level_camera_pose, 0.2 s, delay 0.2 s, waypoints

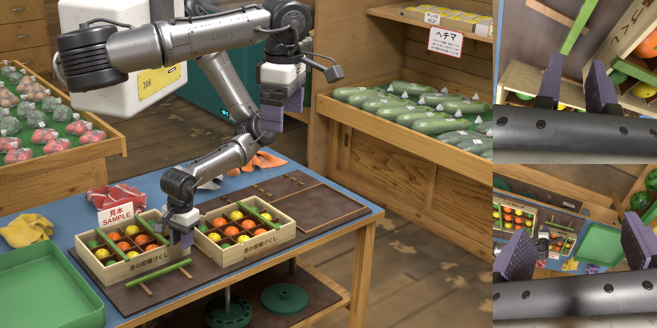R 64 411 1056, 0 100 0, -40 0 -92, 94. L -178 923 1432, 0 100 0, -80 0 60, 28. Base. Camera 1019, 0 44 90, 100 0 0
R516603514500600500460500408094 L456731608500600500420500560028 B500500500

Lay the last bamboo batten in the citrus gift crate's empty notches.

L441737595500600500441500581028
